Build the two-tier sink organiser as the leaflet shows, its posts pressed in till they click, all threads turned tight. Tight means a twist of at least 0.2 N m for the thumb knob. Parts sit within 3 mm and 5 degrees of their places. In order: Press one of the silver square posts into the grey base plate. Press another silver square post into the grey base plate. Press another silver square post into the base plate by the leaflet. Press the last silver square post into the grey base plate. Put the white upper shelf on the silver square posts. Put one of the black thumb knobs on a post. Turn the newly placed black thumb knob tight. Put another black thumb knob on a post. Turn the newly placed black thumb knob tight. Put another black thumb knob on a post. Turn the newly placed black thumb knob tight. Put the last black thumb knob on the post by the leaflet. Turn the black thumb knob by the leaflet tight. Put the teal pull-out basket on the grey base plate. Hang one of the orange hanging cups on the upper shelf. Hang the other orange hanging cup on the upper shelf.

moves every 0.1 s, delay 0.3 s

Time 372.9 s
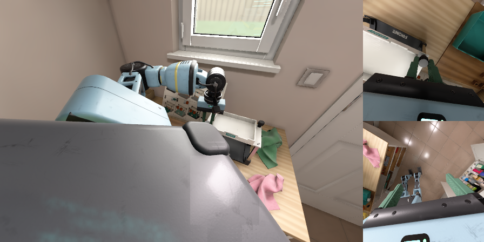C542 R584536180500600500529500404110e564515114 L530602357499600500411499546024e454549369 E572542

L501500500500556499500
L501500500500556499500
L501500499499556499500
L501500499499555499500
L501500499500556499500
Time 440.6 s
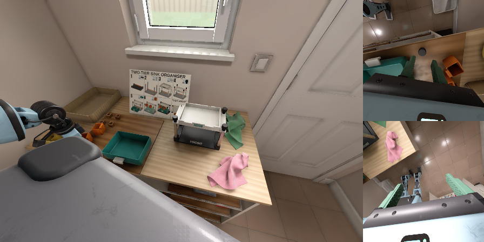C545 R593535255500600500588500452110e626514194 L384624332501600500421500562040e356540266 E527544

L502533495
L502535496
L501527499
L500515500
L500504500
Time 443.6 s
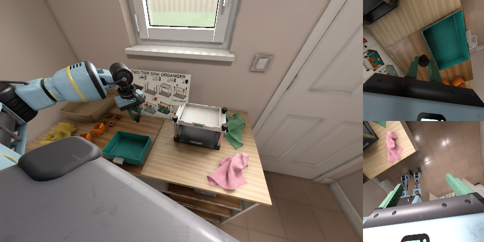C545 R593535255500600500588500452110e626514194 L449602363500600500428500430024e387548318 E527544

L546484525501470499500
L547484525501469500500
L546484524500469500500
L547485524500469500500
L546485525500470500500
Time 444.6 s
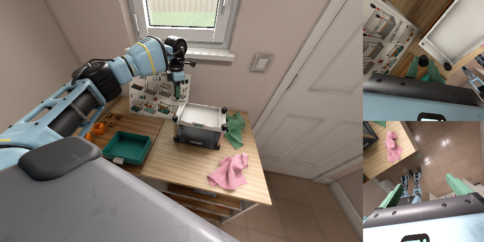C544 R593535255500600500588500452110e626514194 L497588388500600500530500404024e443543335 E527544

hold
hold
L500508499
L499515499
L499516499
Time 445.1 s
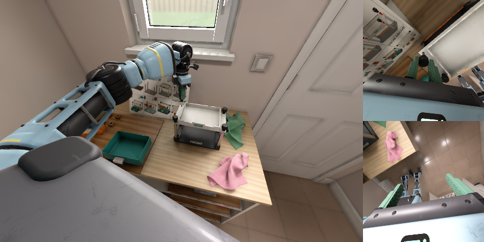C544 R593535255500600500588500452110e626514194 L500593390500600501536501407024e446545335 E527544

L499513500
L500513500
L500511500
L500506500
hold
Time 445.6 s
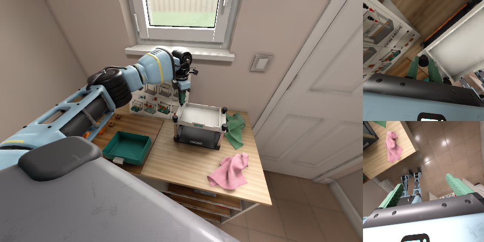C544 R593535255500600500588500452110e626514194 L499600390500600501535501406024e445549335 E527544

hold
L501503500499522500500
L501503500499545500500
L501503500500554500500
L500503500500555500500
L500503500500556500500
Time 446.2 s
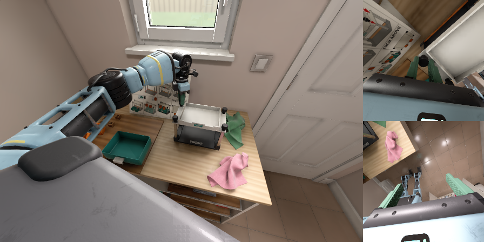C544 R593535255500600500588500452110e626514195 L499601390500600500514500401024e446549335 E527544

L501503500500556500500
L501502500500556500500
L501502500500556500500
L501502500500555500500
L501502500501556500500
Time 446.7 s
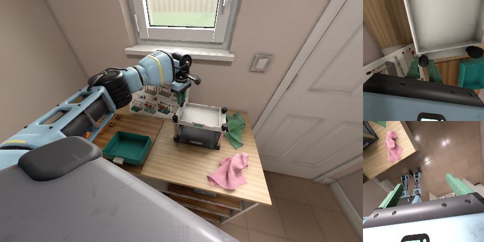C544 R593535255500600500588500452110e626514195 L499601390500600500423500436024e446549335 E527544

L501502500501556499500
L501502500500555500500
L501502500500556500500
L501502500500556500500
L501501500500556500500
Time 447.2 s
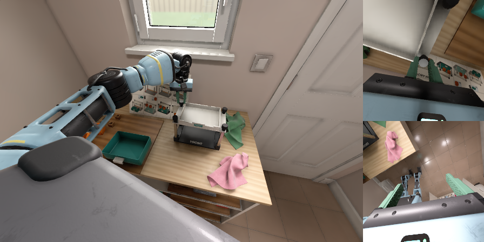C544 R593535255500600500588500452110e626514194 L499601390500600500405500532024e446548335 E527544

L500501500500555499500
L501501500501556499500
L501501500501556500500
L501501500501555500500
L501501500500554500500
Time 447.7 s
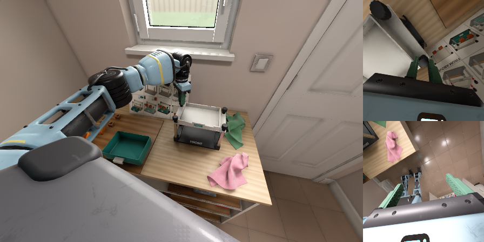C545 R593535255500600500588500452110e626514194 L499601390500600500479500598024e445548335 E527544

L501501500500555500500
L500501500501555500500
L500500500501555499500
L501500500500555500500
L501500500500555500500
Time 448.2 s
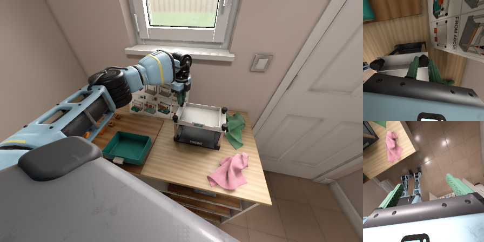C544 R593535255500600500588500452110e626514194 L499601390500600500579500561024e445548335 E527544

L501500500500555499500
L501500500501555499500
L501500500501551499500
L500500500500532499500
L501500500500511500500
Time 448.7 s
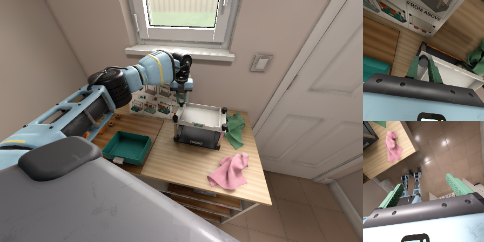C545 R593535255500600500588500452110e626514194 L499601390500600500597500474024e445548335 E527544

hold
hold
L500500500500500500510
L500500500500500500509
hold
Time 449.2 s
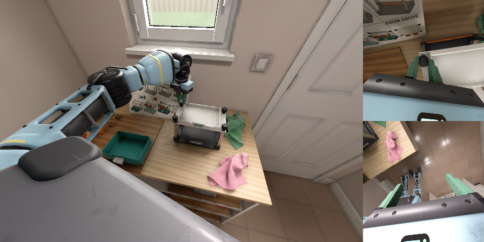C545 R593535255500600500588500452110e626514194 L499601390500600500579500439024e445548335 E527544

L500500500
L500500500500496500500
L500500500500477500500e500496500
L500499500499456500500
L500499500500446500500
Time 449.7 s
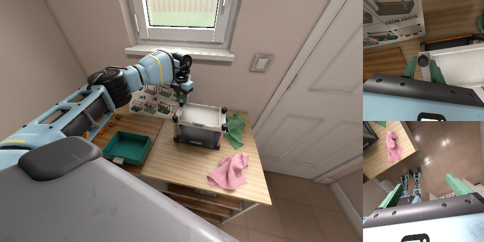C545 R593535255500600500588500452110e626514194 L499601390500600500580500440033e445548335 E527544

L500500500500444500500
L499499500500445499500
L500499500500445499500
L500500500499444500500
L500500500499444500500
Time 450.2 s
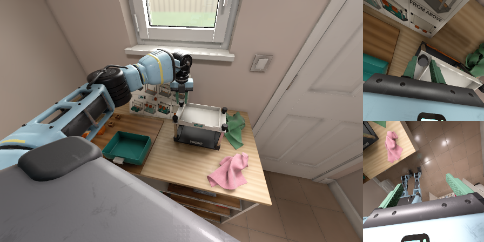C545 R593535255500600500588500452110e626514194 L499601390500600500598500520033e445547335 E527544

L500500500500444500500
L500500500500444500500
L500500500500444500500
L500500500499444500500
L500501500499444500500
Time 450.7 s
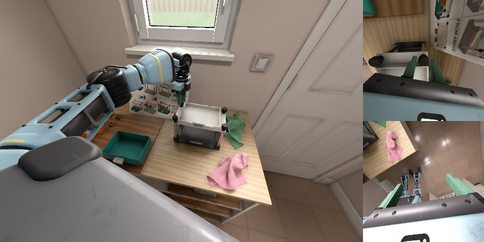C545 R593535255500600500588500452110e626514194 L499601390500600500533500594033e445547335 E527544

L500501500500444500500
L500500500500444500500
L500499500500444500500
L500500500499444500500
L500500500499445500500
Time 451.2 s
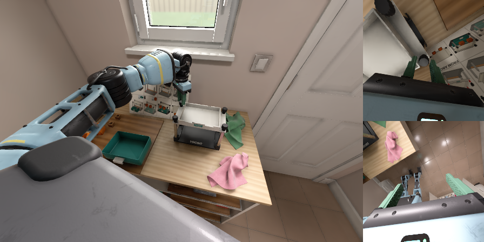C545 R593535255500600500588500452110e626514194 L499601390500600500435500576033e445548335 E527544

L500500500500444500500
L500500500500444500500
L500500500500444500500
L500500500500444500500
L500500500499445500500
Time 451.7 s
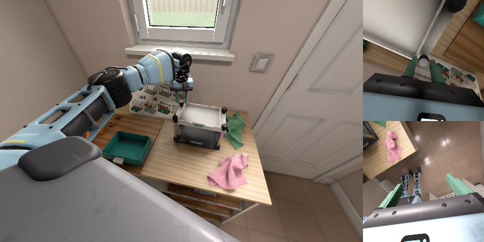C545 R593535255500600500588500452110e626514194 L499601390500600500402500482033e445548335 E527544

L500500500499445500500
L500500500500444500500e501497501
L500500500500444500500
L500499500500444500500
L500501500499448500500
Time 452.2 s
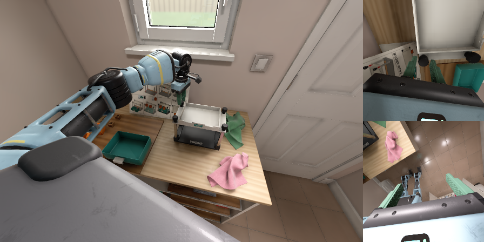C545 R593535255500600500588500452110e626514194 L499601390500600500467500406033e445548335 E527544

L500501500499468500500
L500500500500488500500
hold
L500500500500500500481
hold
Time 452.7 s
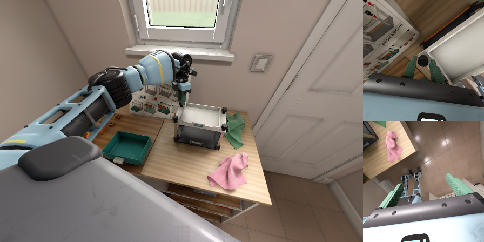C545 R594535255500600500588500452110e626514194 L499601390500600500545500411033e445548335 E527544

L500500500
hold
L500500500500504500500
L500500500500524500500
L500500500500544500500
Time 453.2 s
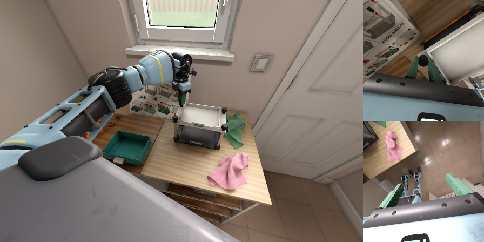C545 R594535255500600500588500452110e626514194 L499601390500600500546500411024e446548335 E527544

L500500500500554500500
L500500500501556500500
L500500500501556500500
L500500500500556500500
L500500500500556500500
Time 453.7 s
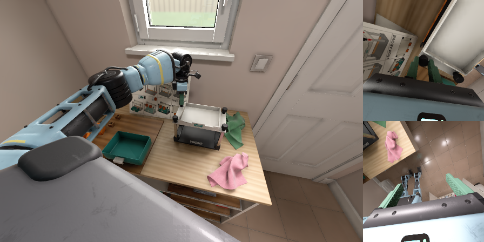C545 R594535255500600500588500452110e626514194 L499601390500600500483500401024e445548335 E527544

L500500500501555499500
L500500501501556499500
L500500501500556500500
L500500501500556500500
L500500500501556499500
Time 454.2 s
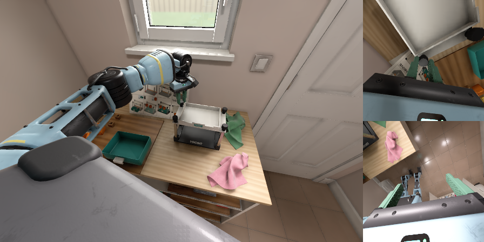C545 R594535255500600500588500452110e626514194 L499601390500600500406500465024e445548335 E527544

L501500500501556499500
L501500501500555500500
L501500500500555500500
L501500500501557499500
L501500500500557499500
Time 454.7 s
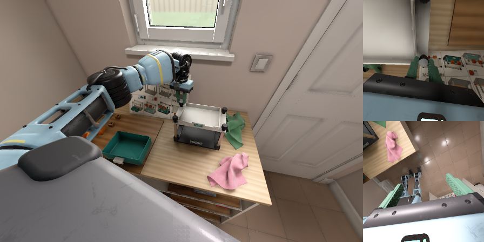C545 R594535255500600500588500452110e626514194 L499601390500600500423500563024e446548335 E527544

L501500500500556500500
L501500500501556500500
L501500500500555500500
L501500500500556500500
L501500500500556499500
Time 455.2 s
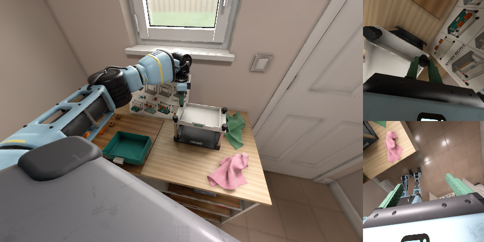C545 R594535255500600500588500452110e626514194 L499601390500600500516500599024e445548335 E527544

L501500500500556499500
L501500500501555500500
L501500500501555500500
L501500500500556499500
L500500500500556499500
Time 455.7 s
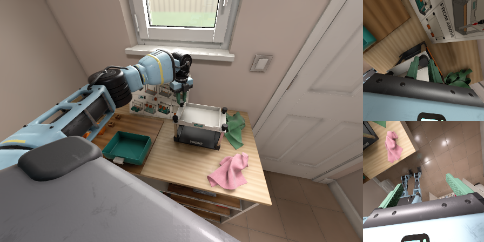C545 R594535255500600500588500452110e626514194 L499601390500600500593500536024e446548335 E527544

L500500499500552500500
L500500500500533500500
hold
L500500500500502500500
hold
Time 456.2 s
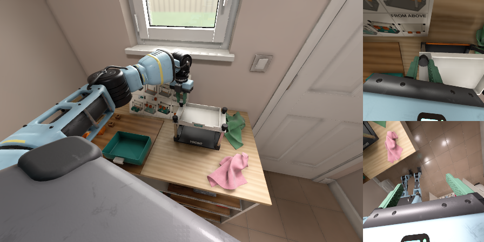C545 R594535255500600500588500452110e626514194 L499601390500600500582500443024e445547335 E527544

hold
L500500500500500500510
L500500500500500500509
hold
hold
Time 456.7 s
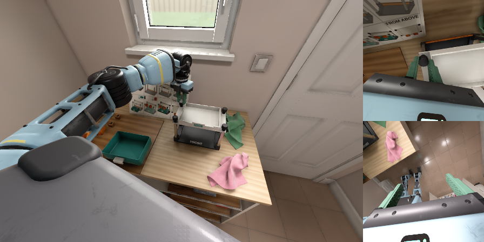C545 R594535255500600500588500452110e626514194 L499601390500600500579500439024e446548335 E527544

L500500500500496500500
L500500500500477500500
L500500500500456500500
L500500500500446499500
L500499500500444499500
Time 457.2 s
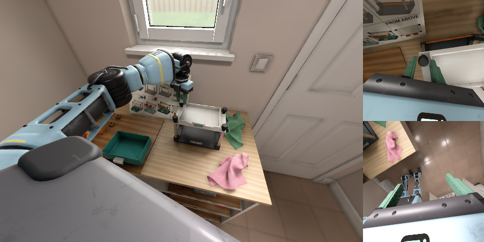C545 R594535255500600500588500452110e626514194 L499601390500600500583500444033e446548335 E527544

L500499500499444500500
L500500499499444500500e501497500
L500500500500444500500
L500499500500444500500
L500501500499444500500
